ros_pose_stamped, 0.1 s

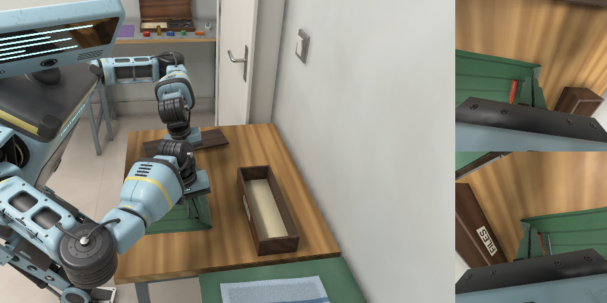R 531 -125 59, 25 4 -97, -95 -19 -25, 2. L 488 85 63, 24 5 -97, 95 20 25, 2. Base. Camera 621 -840 787, -2 81 -59, 100 4 3
right_pose: {position: {x: 0.5306, y: -0.1253, z: 0.0592}, orientation: {x: -0.766, y: 0.630, z: -0.082, w: 0.094}}
right_gripper: {position: 0.0020}
left_pose: {position: {x: 0.4883, y: 0.0851, z: 0.0626}, orientation: {x: 0.627, y: 0.769, z: 0.098, w: 0.076}}
left_gripper: {position: 0.0020}
base: {forward: 0.0000, left: 0.0000, turn_left: 0.000}

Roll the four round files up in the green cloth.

right_pose: {position: {x: 0.5034, y: -0.1308, z: 0.0460}, orientation: {x: -0.766, y: 0.624, z: -0.104, w: 0.116}}
right_gripper: {position: 0.0000}
left_pose: {position: {x: 0.4601, y: 0.0793, z: 0.0504}, orientation: {x: 0.624, y: 0.766, z: 0.122, w: 0.094}}
left_gripper: {position: 0.0000}
base: {forward: 0.0001, left: 0.0000, turn_left: 0.000}
